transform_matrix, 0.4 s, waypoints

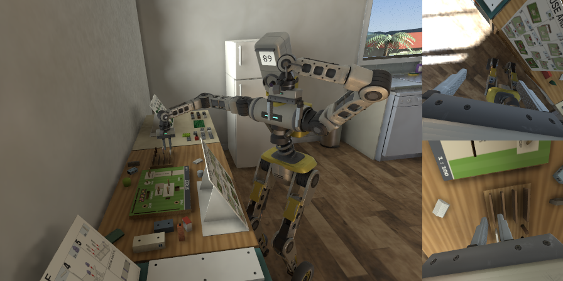R 356 -593 895, -1 -1 -100, 85 -52 0, 22. L 290 181 1223, 0 0 -100, 0 -100 0, 110. Base. Camera 1088 693 1540, -60 -70 -39, -75 66 -5
right matrix: 0.521 0.854 -0.008 0.356 0.854 -0.521 -0.008 -0.593 -0.011 -0.002 -1.000 0.895; gripper: 0.022
left matrix: 1.000 0.001 0.001 0.290 0.001 -1.000 -0.001 0.181 0.001 0.001 -1.000 1.223; gripper: 0.110
base: 0.000 0.000 0.000

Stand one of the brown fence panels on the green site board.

right matrix: 0.591 0.807 -0.002 0.351 0.807 -0.591 -0.001 -0.597 -0.002 -0.001 -1.000 0.821
left matrix: 1.000 0.001 0.000 0.290 0.001 -1.000 -0.001 0.181 0.000 0.001 -1.000 1.223
